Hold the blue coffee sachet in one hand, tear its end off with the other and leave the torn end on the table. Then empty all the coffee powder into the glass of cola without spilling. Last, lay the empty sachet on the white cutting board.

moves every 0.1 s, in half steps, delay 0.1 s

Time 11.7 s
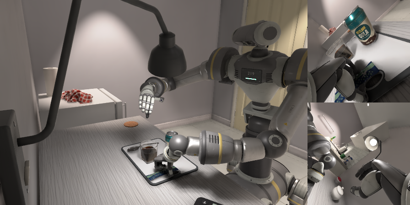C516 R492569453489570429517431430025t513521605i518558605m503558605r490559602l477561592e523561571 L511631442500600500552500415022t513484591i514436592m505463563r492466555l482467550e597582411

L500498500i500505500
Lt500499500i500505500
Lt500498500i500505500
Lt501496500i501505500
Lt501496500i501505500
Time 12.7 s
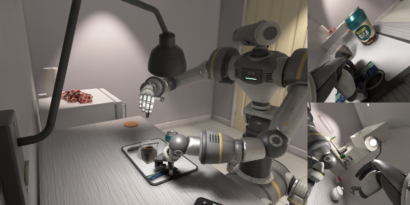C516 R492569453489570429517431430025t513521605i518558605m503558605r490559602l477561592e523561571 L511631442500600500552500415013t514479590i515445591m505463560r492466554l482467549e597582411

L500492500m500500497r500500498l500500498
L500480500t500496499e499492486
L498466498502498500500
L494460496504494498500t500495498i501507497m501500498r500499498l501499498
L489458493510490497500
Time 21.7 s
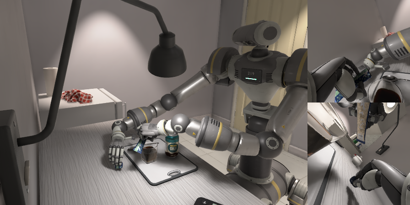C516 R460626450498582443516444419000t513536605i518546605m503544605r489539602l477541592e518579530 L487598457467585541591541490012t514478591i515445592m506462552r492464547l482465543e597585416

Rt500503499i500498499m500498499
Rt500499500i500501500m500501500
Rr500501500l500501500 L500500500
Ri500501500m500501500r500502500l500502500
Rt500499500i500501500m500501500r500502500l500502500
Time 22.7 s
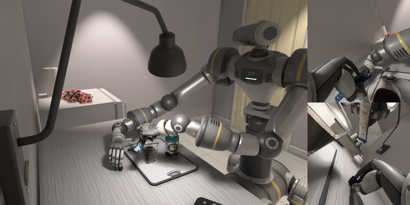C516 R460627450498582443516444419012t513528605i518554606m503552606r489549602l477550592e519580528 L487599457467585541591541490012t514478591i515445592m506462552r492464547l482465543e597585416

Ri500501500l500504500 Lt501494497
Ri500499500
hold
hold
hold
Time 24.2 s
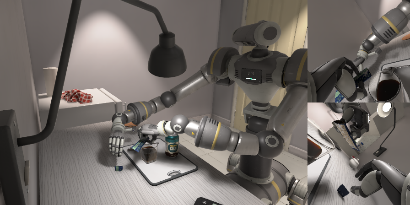C516 R460614454498582443516444419023t512522605i518557606m503557606r489557602l477559592e518577538 L487602458461589524583545468012t515478591i515445592m506462552r492464547l482465543e596584414

R503442556t500490500i500510500m500510500r500510500l500509500 L500506504475514512500
R502446554t500489500i500510500m500511500r500511500l501508500 L500504504477512510500
R503460542t500489499i500511499m500511499r500511500l501508500 L500502504479512510500
R502476526t500489499i500511499m500511499r500511500l500511498 L498500504481510510500
R501488510t500489500i500510500m500510500r500510500l499510497 L500500502483510507500
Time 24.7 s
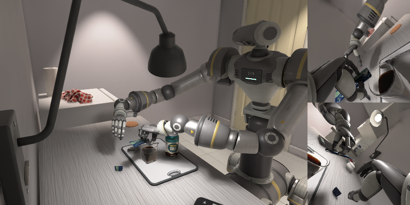C516 R461600467498582443516444419053t512507605i518572605m503572605r489573602l477573592e519571553 L486603458453588509573544448012t515478591i515445592m506462552r492464547l482465543e595581412

L500498504483510507500
Rl500503499 L500496502481510510500
L500498504481510510500
R500502500 L500500504483510509500t500492497i501510496
L500500504483510507500
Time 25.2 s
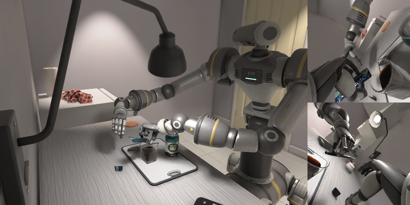C516 R461599467498582443517444419070t512498605i518581605m503581606r489581602l477582589e519570555 L486602459447585499564540434012t515478591i515445592m506462552r492464547l482465543e594579410

L500498504483510507500
L500498504481510510500
L502500506481510510500
L500498504483510509500
L500500504481510510500
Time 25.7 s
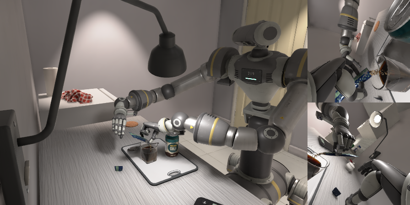C516 R461600467498582443517444419070t512498605i518581605m503581606r489581602l477582589e519570555 L486602460439579490554532423012t515478591i515445593m506462552r492464547l482465543e593577409

L502500504479512510500
L504498506477514510500
L504498506473514512500
L505498508471514514500
L507498507471516514500
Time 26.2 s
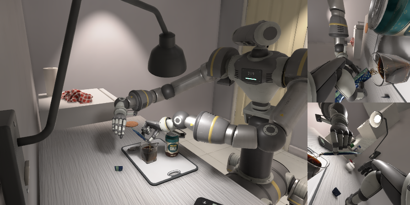C516 R461600467498582443517444419070t512498605i518581605m503581606r489581602l477582589e519570555 L487602461430569482542519411012t515478591i515445593m506462552r492464547l482465543e592574407

L507498507471516514500
L507498507471516514500
L507500507471516512500
L506500505473514512500
L504500504481510510500
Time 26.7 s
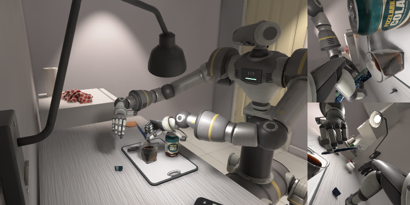C516 R461600467498582443517444419070t512498605i518581605m503581606r489581602l477582589e519570555 L488601463419553476527498404012t515478591i515445593m506462552r492464547l482465543e592571405

L504502504488506505500
L502500502494504502500
hold
hold
hold
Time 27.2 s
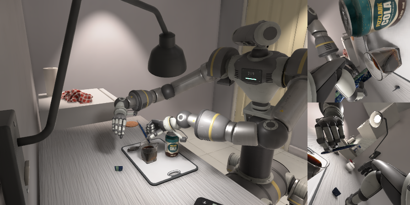C516 R461600467498582443517444419070t512498605i518581605m503581606r489581602l477582589e519570555 L489600463416548476523491403012t515478591i515445593m506462552r492464547l482465543e591570404

hold
L504500498502498496500
L508498497503498490500
L515496493507498481500
L523496490510496475500e494460476
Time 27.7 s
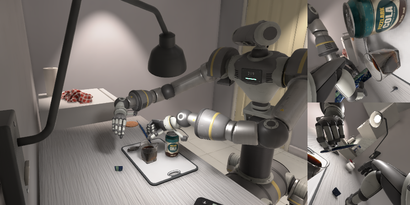C516 R461600467498582443517444419070t512498605i518581605m503581606r489581602l477582589e519570555 L490600463419553476523492403012t515478591i515445593m506462552r492464547l482465543e591569404

L529498488512496469500e494458476
L529498488511496467500e494460480
L529500488513496467500
L529502488513494467500
R500500500 L529508488511494465500
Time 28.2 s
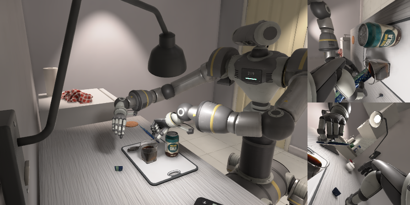C516 R461600467498582443516444419070t512498605i518581605m503581606r489581602l477582589e519570555 L498601460438576480525496403012t514478591i515445593m506462552r492464547l482465543e590559398

L529514488511496467500
L529522486513496467500
L529528486513496467500
L527536488513494467500
L527542488513494467500
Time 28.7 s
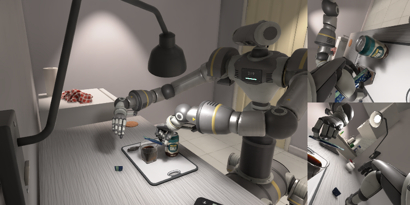C516 R461600467498582443517444419070t512498605i518581605m503581606r489581602l477582589e519570555 L507607456465593488528498404012t514478591i515445593m506462552r492464547l482465543e591557396

L529550488513496467500
L529554488511496467500
L525554488510496471500
L519550490508496475500
L513544493507498483500e497516512
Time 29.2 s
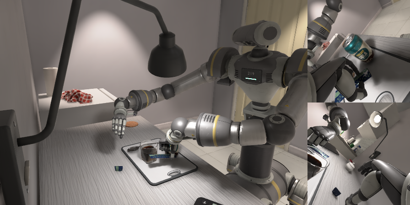C516 R461600467498582443517444419070t512498605i518581605m503581606r489581602l477582589e519570555 L515620453493600498532500405012t514478591i515445593m506462552r492464547l482465543e592563399

L508538497503498490500
L504532498
L502528500
L500520500
L500512500t500494497i501508496
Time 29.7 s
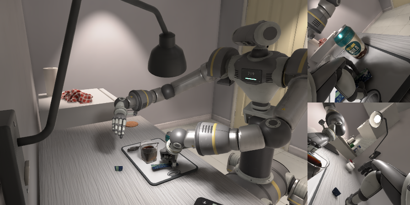C516 R461600467498582443517444419070t512498605i518581605m503581606r489581602l477582589e519570555 L517630453500600500534500406012t514478591i515445593m506462552r492464547l482465543e592567402

Lt500498499i500503499
L500502500t500501500i500499500
L500502500
Lt500501500i500499500
Lt500502500i500499500
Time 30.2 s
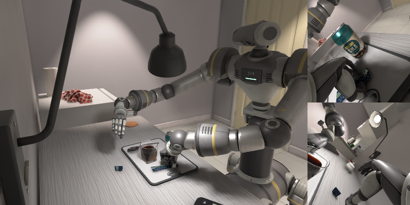C516 R461600467498582443517444419070t512498605i518581605m503581606r489581602l477582589e519570555 L517630453500600500534500406014t514479591i515444592m506462552r492464547l482465543e592568402

Lt500504500i500496500
Lt499507500i499492500m500501503r500500501l500500501
Li499493499m500502506r500501503l500501503
Lt499502500i499496499m500502506r500503504l501502504
Lm500500505r500501505l500501504
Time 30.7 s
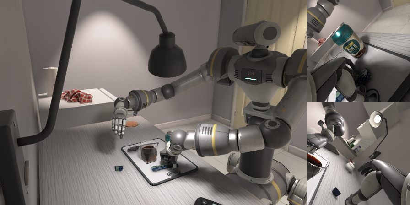C516 R461600467498582443517444419070t512498605i518581605m503581606r489581602l477582589e519570555 L517631453500600500534500406024t514486591i514436592m506464557r492465549l482466545e592568402

Lm500499504
Li500501500r500500503l500500502
hold
Lm500500501r500500502l500500501
Lt500502500i500498500l500500501
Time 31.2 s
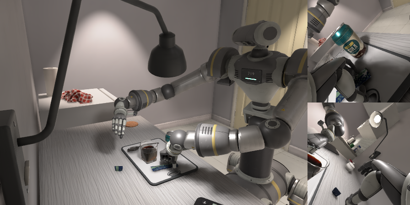C516 R461600467498582443517444419070t512498605i518581605m503581606r489581602l477582589e519570555 L517631453500600500534500406023t513486591i514436592m506463562r492466554l482467549e592568402

L500494500t499503500i499496500r500500501
L500486500
L500470498l501500501
L504458498
L509446491
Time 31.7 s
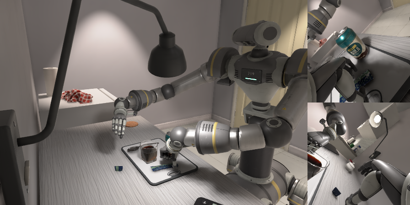C516 R461600467498582443517444419070t512498605i518581605m503581606r489581602l477582589e519570555 L517626453500600500534500406028t512488591i513433592m506463562r492466555l482467550e592567401

L517440485t501501500i500499500e511468467
L524434478t500505502i499496502e519464458
L532432473t500508506i500492506e527464456
L534434471t500510510i500490510e531466457
L532438471t501509510i501494510e529468462
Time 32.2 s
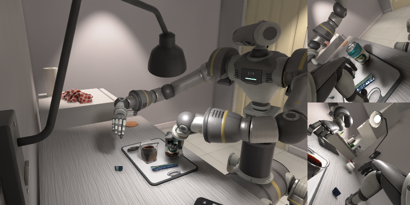C516 R461600467498582443516444419070t512498605i518581605m503581606r489581602l477582589e519570555 L523609447500600499534500406037t513495595i512426596m506463562r492466555l482467550e597559392

L524456478t500505506i500496506
L515472485
L507486493
Lt500501500
Lt500501500
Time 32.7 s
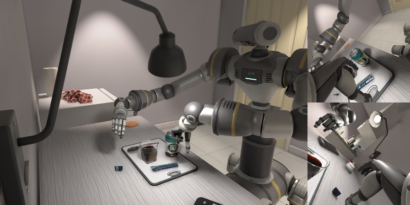C516 R461600467498582443517444419070t512498605i518581605m503581606r489581602l477582589e519570555 L528600443500600500534500406047t513501604i512420605m506463562r492466555l482467550e602553385

hold
hold
hold
hold
hold
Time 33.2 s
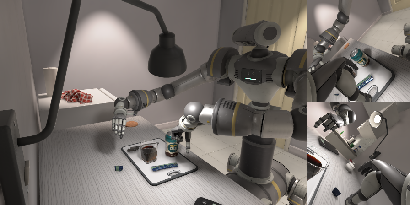C516 R461600467498582443517444419070t512498605i518581605m503581606r489581602l477582589e519570555 L528601443500600500534500406048t513502604i512420605m506463562r492466555l482467550e602553385

hold
hold
hold
hold
hold
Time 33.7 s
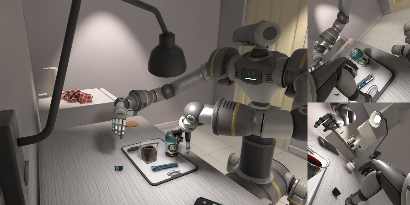C516 R461600467498582443517444419070t512498605i518581605m503581606r489581602l477582589e519570555 L528601443500600500534500406048t513502604i512420605m506463562r492466555l482467550e602553385

hold
hold
hold
hold
hold
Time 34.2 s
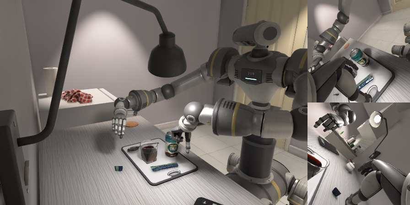C516 R461600467498582443517444419070t512498605i518581605m503581606r489581602l477582589e519570555 L528601443500600500534500406048t513502604i512420605m506463562r492466555l482467550e602553385

done
